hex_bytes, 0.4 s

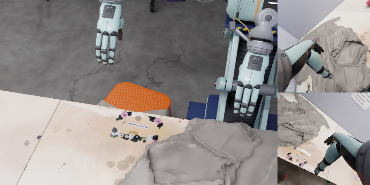R -87 702 894, 0 100 0, -24 0 -97, 96, tips 15 -12 123, 21 106 124, 4 106 125, -13 107 122. L 270 752 728, 0 100 0, 33 0 95, 88, tips 15 5 124, 21 -98 126, 4 -99 125, -13 -99 122. Camera 1748, -1 71 71, 100 2 0

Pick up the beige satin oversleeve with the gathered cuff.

800800800800800800000800800800800800800800800800800800800953809C4B7EE7FDBAA58180278C8017FF861800801869800801868800
